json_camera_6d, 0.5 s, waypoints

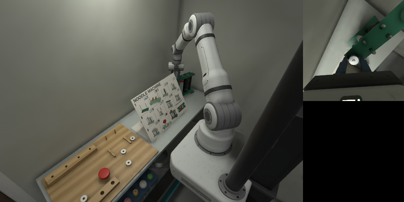R 183 -179 1198, 3 79 62, 100 3 -8, 37. Base. Camera 793, -3 -79 -61
{"arm": {"position": [0.183, -0.179, 1.198], "rotation": [0.079, -0.615, 0.784, 0.997, 0.028, -0.079], "gripper": 0.037}, "base": [0.000, 0.000, 0.000]}

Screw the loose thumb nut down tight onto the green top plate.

{"arm": {"position": [0.183, -0.179, 1.197], "rotation": [-0.392, -0.558, 0.732, 0.920, -0.260, 0.294], "gripper": 0.000}, "base": [0.000, 0.000, 0.000]}
